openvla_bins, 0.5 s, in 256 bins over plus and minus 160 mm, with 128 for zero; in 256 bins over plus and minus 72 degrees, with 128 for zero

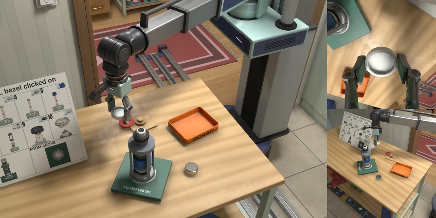R -139 8 1275, 0 75 66, -80 -40 44, 55. Camera 1021, 1 -75 -66

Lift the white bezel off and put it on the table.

91 179 191 128 132 132 123
